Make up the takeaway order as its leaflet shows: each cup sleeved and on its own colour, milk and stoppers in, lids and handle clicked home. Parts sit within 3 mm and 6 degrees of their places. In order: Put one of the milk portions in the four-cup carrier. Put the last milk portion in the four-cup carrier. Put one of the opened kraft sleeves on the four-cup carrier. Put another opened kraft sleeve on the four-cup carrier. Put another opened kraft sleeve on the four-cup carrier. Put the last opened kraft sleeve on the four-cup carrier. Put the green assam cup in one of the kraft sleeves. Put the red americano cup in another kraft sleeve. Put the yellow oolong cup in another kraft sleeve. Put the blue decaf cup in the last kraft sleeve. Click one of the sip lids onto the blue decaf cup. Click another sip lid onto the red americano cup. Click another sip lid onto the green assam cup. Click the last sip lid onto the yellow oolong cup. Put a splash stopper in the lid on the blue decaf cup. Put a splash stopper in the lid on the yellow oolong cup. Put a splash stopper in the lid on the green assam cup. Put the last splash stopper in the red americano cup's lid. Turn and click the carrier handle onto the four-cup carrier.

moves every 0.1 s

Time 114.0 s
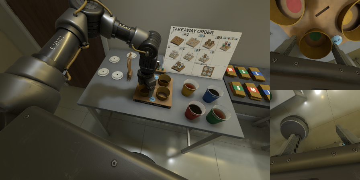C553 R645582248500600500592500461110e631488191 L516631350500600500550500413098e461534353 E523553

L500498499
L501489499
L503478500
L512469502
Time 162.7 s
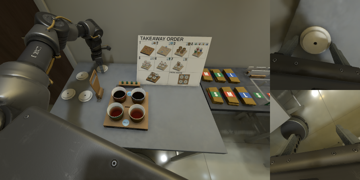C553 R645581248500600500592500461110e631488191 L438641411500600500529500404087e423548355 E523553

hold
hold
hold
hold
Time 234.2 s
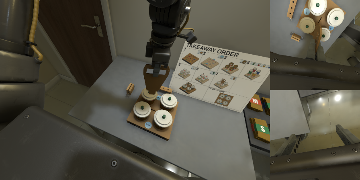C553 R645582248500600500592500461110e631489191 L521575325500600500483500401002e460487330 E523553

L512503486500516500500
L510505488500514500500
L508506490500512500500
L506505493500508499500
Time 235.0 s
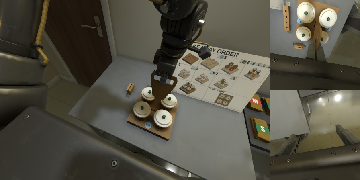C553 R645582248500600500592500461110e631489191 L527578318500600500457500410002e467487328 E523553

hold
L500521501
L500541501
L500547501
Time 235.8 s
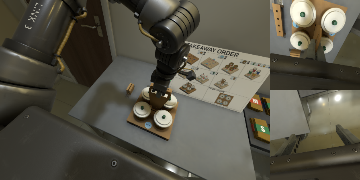C553 R645582248500600500592500461110e631489191 L527601319500600500458500409002e475501336 E523553

L500508500
L500504500
hold
hold
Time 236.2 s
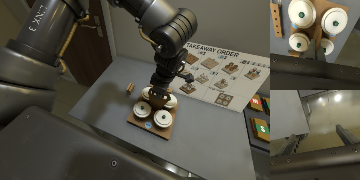C553 R645582248500600500592500461110e631489191 L527604319500600500457500410002e476503336 E523553

hold
L499500500
L499501501
L499505501
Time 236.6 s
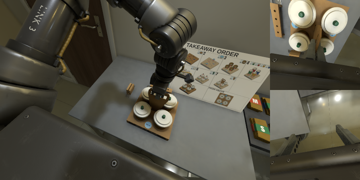C553 R645582248500600500592500461110e631489191 L526604319500600500457500410002e476503337 E523553

L500508500
L500509500
L500509500
L499506500
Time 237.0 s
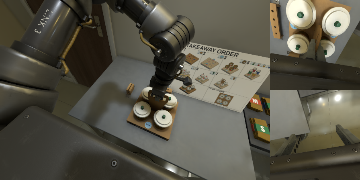C553 R645582248500600500592500461110e631489191 L526608319500600500457500410002e477505338 E523553

hold
hold
hold
L500505500
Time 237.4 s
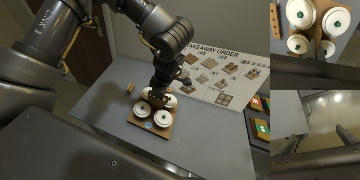C553 R645582248500600500592500461110e631489191 L526608319500600500457500410002e477506338 E523553

L500510500
L500513500
L500512500
L499511500
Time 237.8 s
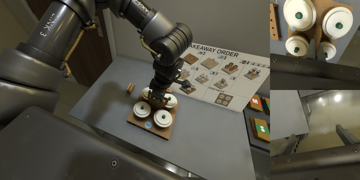C553 R645582248500600500592500461110e632489191 L527612319500600500457500410002e478509339 E523553

L499511500
L499507500
L499503500
L499500500
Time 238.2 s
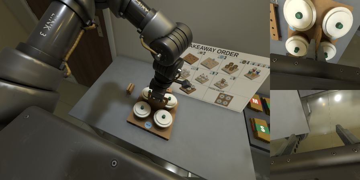C553 R645582248500600500592500461110e631489191 L527611319500600500457500410002e478508339 E523553

L499497500
hold
hold
hold
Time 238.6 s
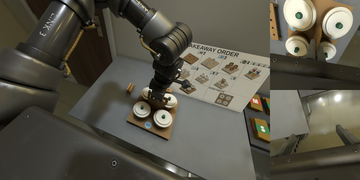C553 R645582248500600500592500461110e631489191 L526611319500600500457500410002e478508339 E523553

hold
L500497500500500500540
L500497500500500500540
L500497500500500500540
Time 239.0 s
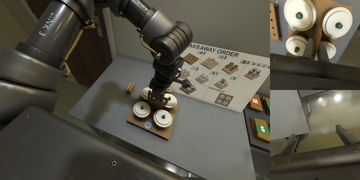C553 R645582248500600500592500461110e631489191 L527611319500600500457500410022e478508339 E523553

L499499500500500500535
hold
hold
hold
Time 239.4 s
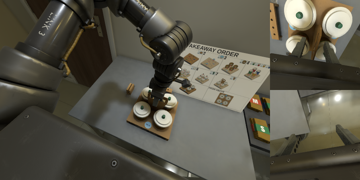C553 R645582248500600500592500461110e631489191 L526610319500600500457500409050e477508339 E523553

hold
L500494499
L500484500
L498473501
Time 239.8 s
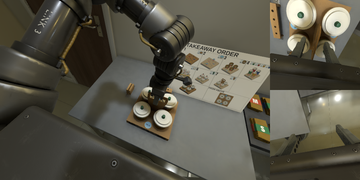C553 R645582248500600500592500461110e631489191 L526606319500600500458500409050e476506338 E523553

L495463501e484472489
L484463504
L468473509
L456488513
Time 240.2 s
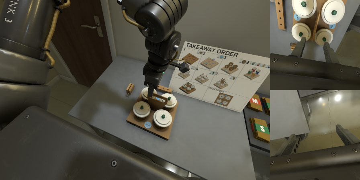C553 R645582248500600500592500461110e631489191 L517593322500600500457500410050e465496336 E523553

L451499515
L454505514
L459508512e462504506
L466508509
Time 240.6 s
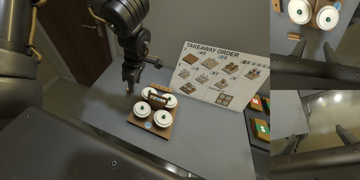C553 R645582248500600500592500461110e632489191 L498595327500600500457500410050e446496340 E523553

L476506507
L486504505
L494502502
hold
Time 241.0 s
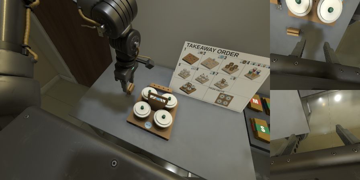C553 R645582248500600500592500461110e632489191 L493597329500600500457500410050e439498341 E523553

hold
L500500500
hold
hold
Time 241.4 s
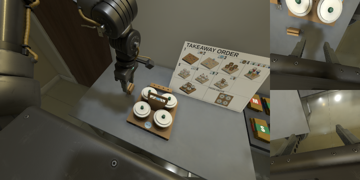C553 R645582248500600500592500461110e631489191 L493597329500600500457500409050e439498341 E523553

hold
L500500500
hold
hold
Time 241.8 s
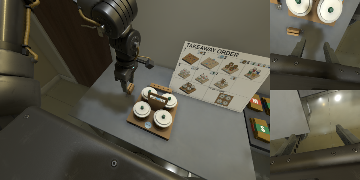C553 R645582248500600500592500461110e631489191 L493597329500600500457500409050e439498341 E523553

hold
hold
hold
hold
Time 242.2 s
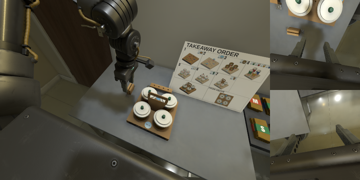C553 R645582248500600500592500461110e631489191 L493597329500600500457500409050e439498341 E523553

done
